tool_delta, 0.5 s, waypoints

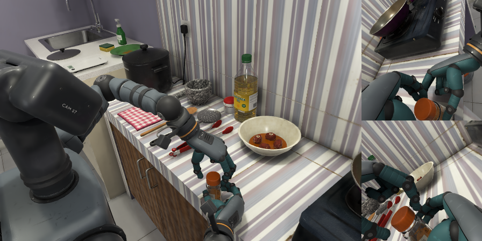R 38 557 517, -36 26 89, 93 0 38, 36, tips 16 21 124, 25 71 125, 7 71 125, -10 43 56, -22 42 51. L 32 509 523, -1 100 1, -95 -1 30, 49, tips 15 -15 124, 24 -79 125, 6 -79 125, -10 -41 66, -21 -40 59. Camera 612, -5 53 85, 99 10 0

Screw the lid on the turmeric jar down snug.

R500500500500500500485t504541483i497479494m499481493r500500500l501499501 L501499500500501400499t500500500i500500500m499500500r500500500l500500500
